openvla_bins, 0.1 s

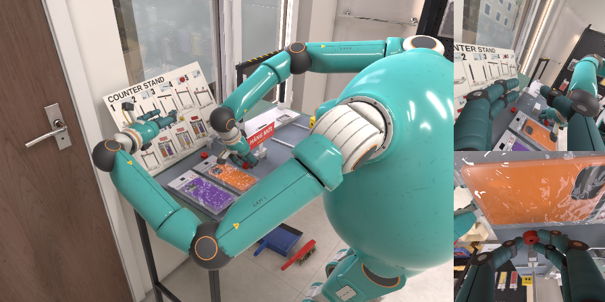R 64 41 1128, 33 54 77, -75 -35 56, 16, tips 0 -17 145, 12 21 147, -12 13 146. L -170 -99 941, 38 -47 80, 88 -10 -47, 33, tips 0 26 146, 12 -25 146, -12 -25 146. Base. Camera 713, -3 -83 -55

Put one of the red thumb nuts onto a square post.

134 131 120 128 128 128 2 128 128 128 128 128 128 128 126 127 128 128 128 128 128 128 68 128 128 128 128 128 128 128 128 128 128 128 128
